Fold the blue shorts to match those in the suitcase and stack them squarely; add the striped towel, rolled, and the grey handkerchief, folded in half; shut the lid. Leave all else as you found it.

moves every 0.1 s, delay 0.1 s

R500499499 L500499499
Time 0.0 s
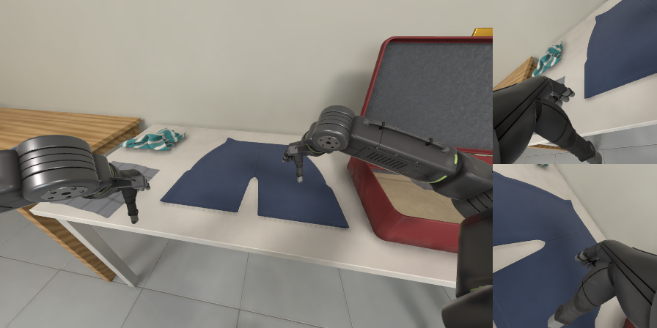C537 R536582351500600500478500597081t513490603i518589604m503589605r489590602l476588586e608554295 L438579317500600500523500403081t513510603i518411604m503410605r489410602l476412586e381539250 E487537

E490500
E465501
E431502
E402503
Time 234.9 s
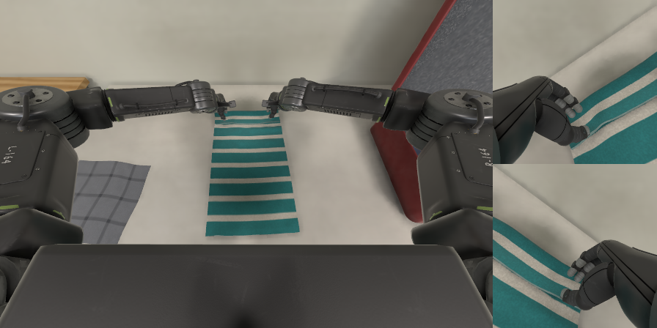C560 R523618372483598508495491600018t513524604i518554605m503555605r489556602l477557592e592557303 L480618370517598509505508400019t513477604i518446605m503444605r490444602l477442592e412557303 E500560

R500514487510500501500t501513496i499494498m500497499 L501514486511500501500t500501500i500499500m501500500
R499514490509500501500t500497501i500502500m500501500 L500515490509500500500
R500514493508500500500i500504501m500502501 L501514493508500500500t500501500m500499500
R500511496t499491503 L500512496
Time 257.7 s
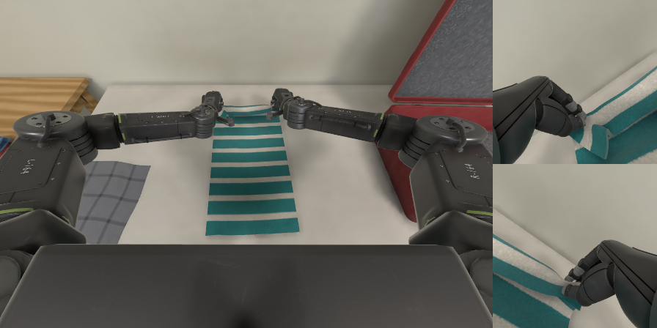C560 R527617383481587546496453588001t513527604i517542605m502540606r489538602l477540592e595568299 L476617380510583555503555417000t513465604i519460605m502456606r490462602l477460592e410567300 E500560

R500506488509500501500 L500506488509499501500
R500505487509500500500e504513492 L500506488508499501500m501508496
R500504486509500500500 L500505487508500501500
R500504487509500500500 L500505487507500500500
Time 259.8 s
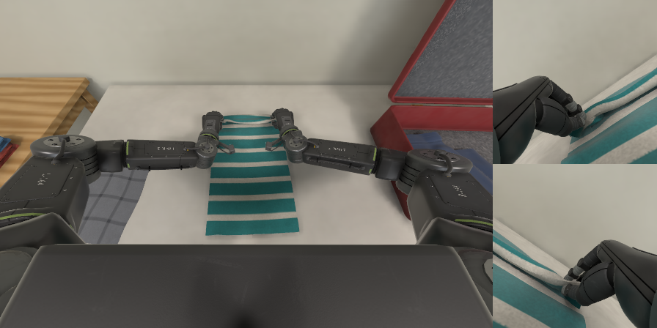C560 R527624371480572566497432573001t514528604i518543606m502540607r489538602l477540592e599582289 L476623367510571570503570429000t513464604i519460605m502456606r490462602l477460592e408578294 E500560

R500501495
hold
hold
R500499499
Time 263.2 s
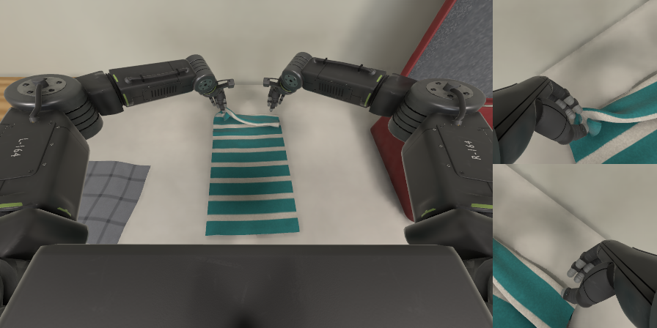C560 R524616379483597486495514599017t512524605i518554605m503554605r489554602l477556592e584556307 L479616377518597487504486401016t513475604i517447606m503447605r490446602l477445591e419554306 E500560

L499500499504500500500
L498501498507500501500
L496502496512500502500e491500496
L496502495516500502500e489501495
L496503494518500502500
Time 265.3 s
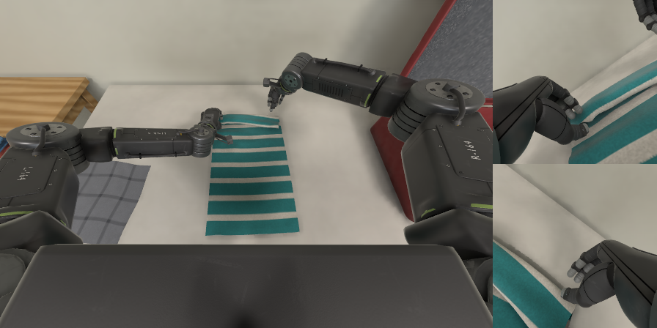C560 R524616379483597486495514599017t512524605i518554605m503554605r489554602l477556592e584556307 L476623365512586550504550413016t513475604i517447606m503447605r490446602l477445591e406570296 E500560

L501499495486500499500e500485505
L501499496488500499500
L501499497490500500500
hold
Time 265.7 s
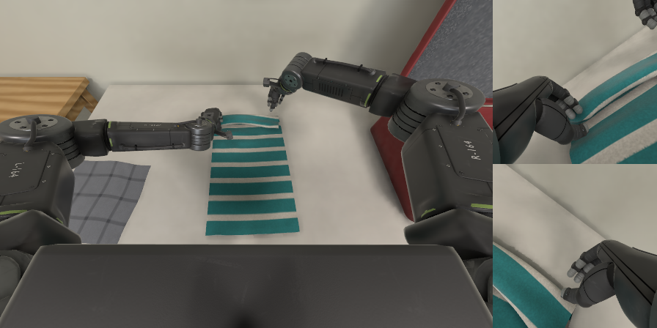C560 R524616379483597486495514599017t512524605i518554605m503554605r489554602l477556592e584556307 L476623363513592537505536407016t513475604i517447606m503447605r490446602l477445591e405566297 E500560

hold
L500499499
hold
hold
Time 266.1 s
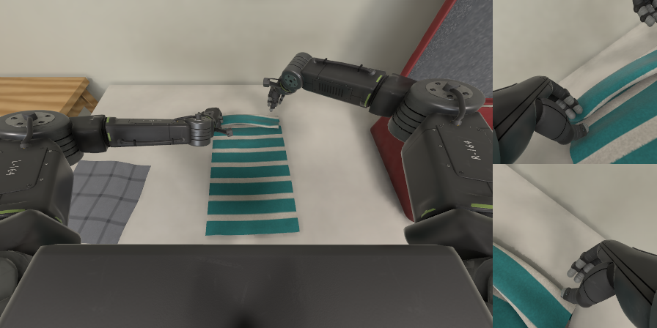C560 R524616379483597486495514599017t512524605i518554605m503554605r489554602l477556592e584556307 L476623363512594532504531405016t513475604i517447606m503447605r490446602l477445591e406565297 E500560

R500499498499500499500t500498499i500503500m500503500r500503500l500503500 L499497500498500500500t500503501i500496500m500496501r500497500l500496500
Rt500492499i500508500m500508500r500508500l500508500 L499494500495500499500t500509501i500491500m500491501r500491500l500491500
R500499497t500487500i500513500m500513500r500510500l500512500 L499490501493500499500t500514500i500486500m500486500r500490500l500486500
Rt500485500i500514500m500514500r500511500l500514500 L500487502491500499500t500514500i500486500m500486500r500489500l500488500
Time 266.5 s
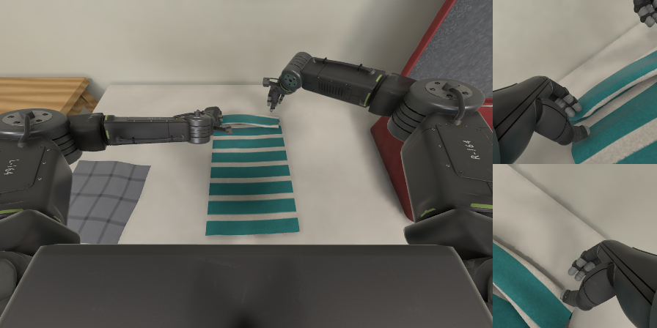C560 R524616379484597485496514599027t512520604i518559605m503559605r489560602l477561592e583556307 L476623363513595529505528404028t513481605i517440606m503440606r490440602l477438592e406564297 E500560

Rr500510500 L501486502490500498500r500491500
R501499497t500495500 L502486503490500498500
L502487505489500498500l500498500
R500499496 L502488508489500498500
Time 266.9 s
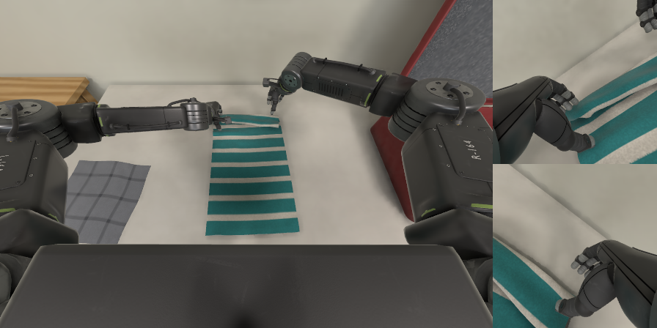C560 R524616378484598485496515599051t512508604i518571605m503571605r489571603l477573592e584555307 L476619364515597518505518402051t513492605i517429606m503429606r490429602l477428592e406560298 E500560

L503490510488500498500e511486509
R500499496 L504491512488500498500e513485510
L504494513489500499500
R500500496 L505495513490500499500
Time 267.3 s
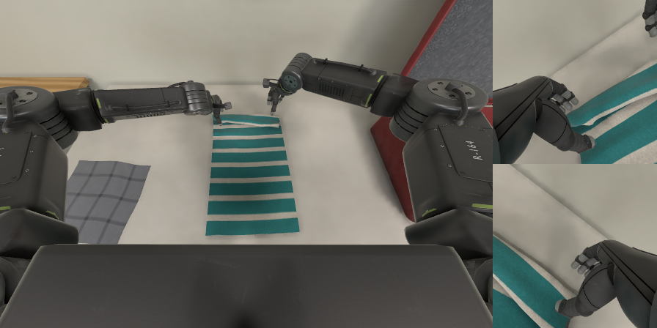C560 R524616378484598485496515599051t512507604i518571605m503571605r489571602l477573592e584555307 L477616367517598505505504400051t513493605i517429606m503429606r490429602l477427592e408555301 E500560

L504497514490500499500
R500499496 L504498513491500499500
L503499512491500499500
R500499497 L503500511493500500500
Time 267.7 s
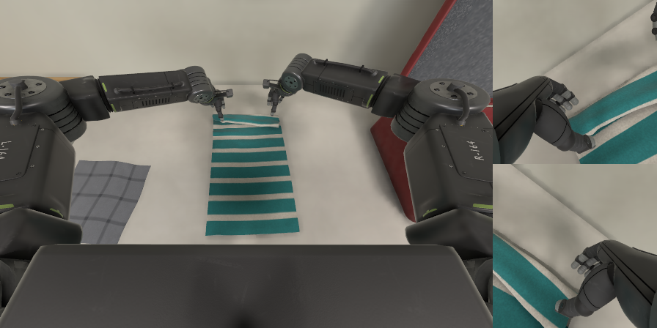C560 R524616377484597485496515599051t512508604i518571605m503571605r489571602l477573592e585555306 L478615371518598494505493400051t513493605i517429606m503429605r490429602l477427592e413553304 E500560

L503500509494501500500
L502500506496500500500
R500499498 L501500503
hold
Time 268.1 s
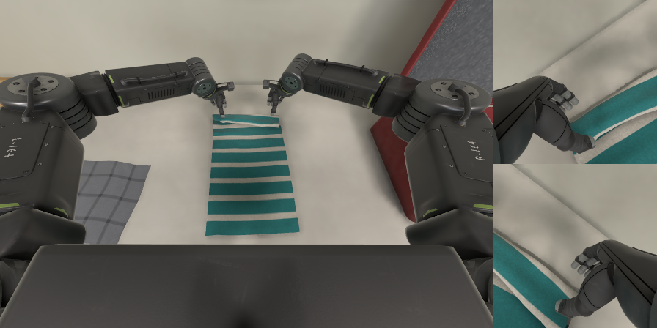C560 R524616376484597485496515599051t512508604i518571605m503571605r489571602l477573592e585555306 L479616374518598487505486401051t513493605i517429606m503429606r490429602l477427592e417553305 E500560

hold
hold
R499499496
R497500492499500500500
R495500487
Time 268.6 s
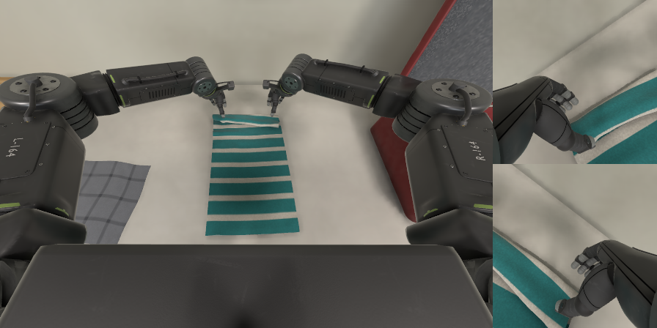C560 R524616376484597485495515599051t512508604i518571605m503571605r489571602l477573592e585555306 L479616374518598487505486401051t513493605i517429606m503429606r490429602l477427592e417553306 E500560

R494500483498500500500e501497500 L500499499
R493500481498500500500
R493499480497500500500
R494500479
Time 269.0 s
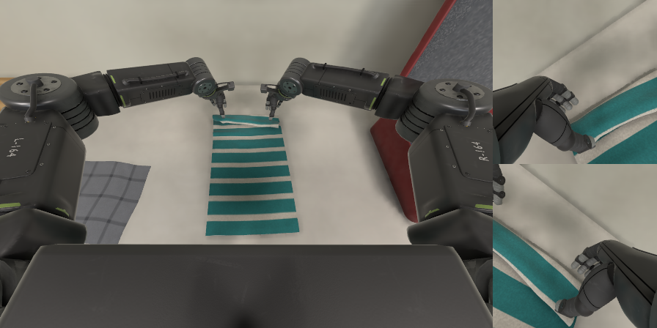C560 R522616371484597483496516599051t512508604i518571605m503571605r489571602l477573592e587555306 L479616374518598487505486401051t513493605i517429606m503429606r490429602l477427592e417553306 E500560

R495500480497500500500
R497500480497500500500
R498500479497500500500
R499501478
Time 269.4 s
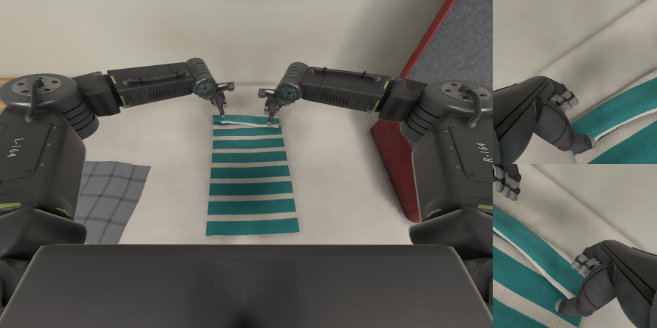C560 R521617365484597480496519598051t512508604i518571605m503571605r489571602l477573592e588555305 L479616374518598487505486401051t513493605i517429606m503429606r490429602l477427592e418553306 E500560

R500502478498500500500
R501503478497500500500
R502504478
R501506480497499500500e507500496
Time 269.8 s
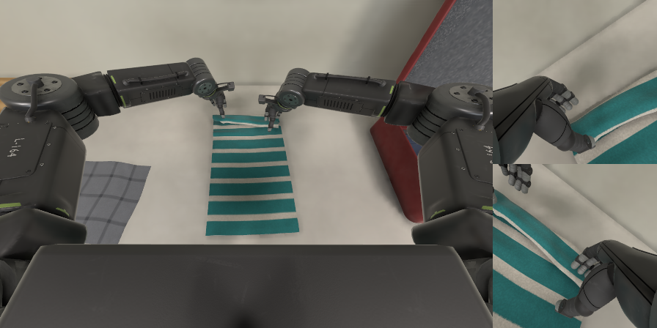C560 R521617358484596478496522598051t512508604i518571605m503571605r489571602l477573592e591555303 L479616374518598487505486401051t513493605i517429606m503429606r490429602l477427592e417553306 E500560

R501508483e504500498
R500511487497500500500
R500514492
R500514499498500500500
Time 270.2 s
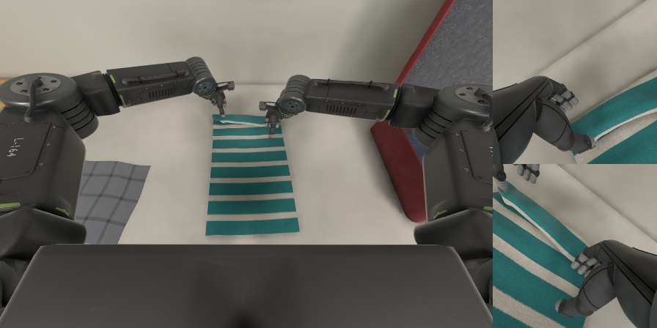C560 R521620353484596475496524597051t512508604i518571605m503571605r489571602l477573592e593555302 L479616374518598487505486401051t513493605i517429606m503429606r490429602l477427592e417553306 E500560

R500511507
R500506514
R500503517
R500501517
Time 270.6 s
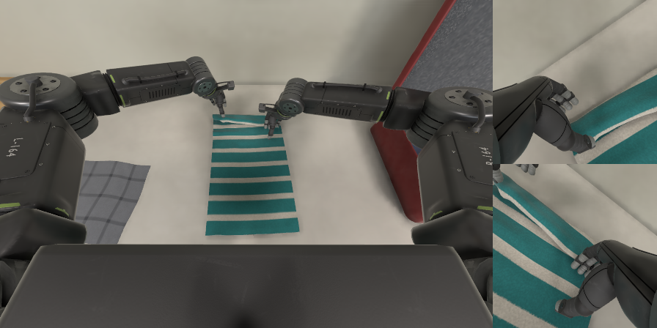C560 R521623355484595474495526597051t512508604i518571605m503571605r489571602l477573592e592556303 L479616374518598487505486401051t513493605i517429606m503429606r490429602l477427592e417553306 E500560

R500500516
R500499513m500500501
R500499510
hold
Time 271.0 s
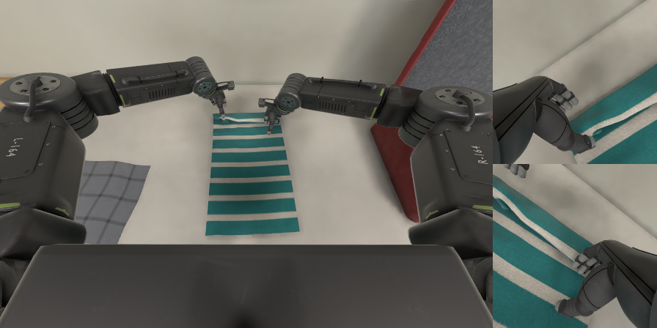C560 R521623361484595474495526597051t512508604i518571605m503571605r489571602l477573592e589557304 L479616374518598487505486401051t513493605i517429606m503429606r490429602l477427592e417553306 E500560

Rr500501499
hold
hold
L504499499
Rr500500501 L509500499499500500500
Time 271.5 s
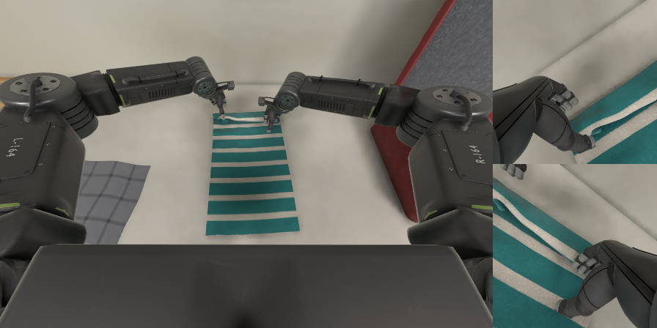C560 R521623362484595474495526597051t512507604i518571605m503571606r489572602l477573592e588557305 L479616374518598487505486401051t513493605i517429606m503429606r490429602l477427592e417553306 E500560

L514500498
L518501497498501500500
L518501497
R500500500 L517502496e515500506
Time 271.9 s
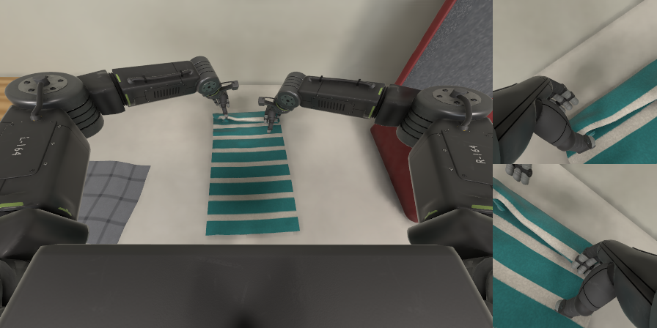C560 R521623362484595474495525597051t512508604i518571605m503571606r489571602l477573592e588557305 L483616374518597486505485401051t513493605i517429606m503429606r490429602l477427592e420553307 E500560

L514503495499500500500
L511504495499500500500
R500499499 L507505495
Rm500501499 L504507495499501499500
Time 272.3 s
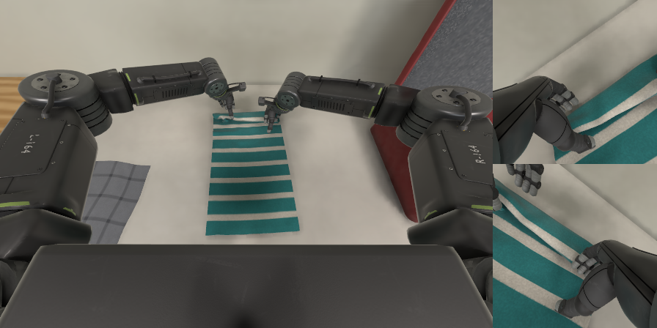C560 R521623362484595474495525597051t512508604i518571605m503571606r489571603l477573592e588557305 L487617373518597485504484401051t513493605i517429606m503429606r490429602l477427592e424553308 E500560

Rr500501499 L502510494
R500499498m500501500 L501512493
R500499495 L500510491
R500499492 L500506489
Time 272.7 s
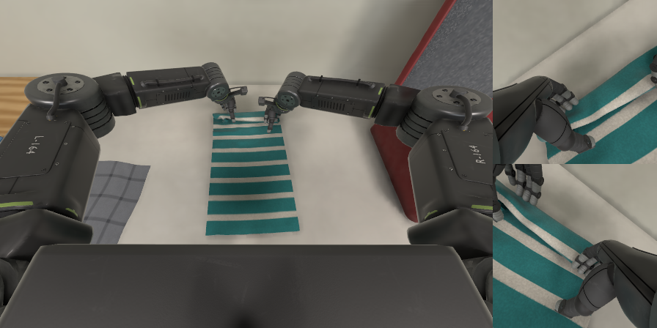C560 R521623362484595474495525597051t512508604i518571605m503571605r489572602l477573592e588557305 L489620372518597483503483402051t513493605i517429606m503429606r490429602l477427592e424555308 E500560

R500498487 L500503487
R499498484 L499501485
R500496483r500499501 L499500485
R500495485501501500500 L500500486
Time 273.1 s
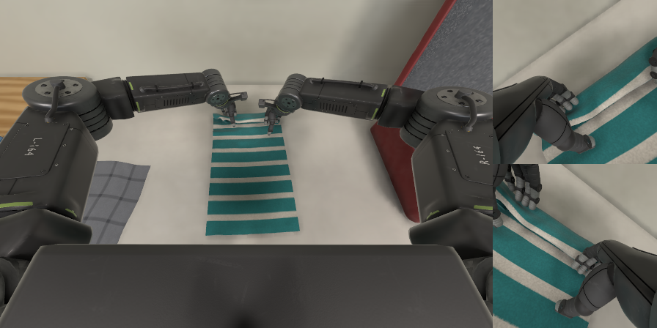C560 R521623359484595474495525597052t512508604i518571605m503572605r489572602l477573592e590557304 L489622368518597484504483402051t513493605i517429606m503429606r490429602l477427592e422556307 E500560

R500492486502501500500 L500500487
R500490487503500500500e507492497 L500500488
R500489489 L500499489
R500489490502500500500 L500499491
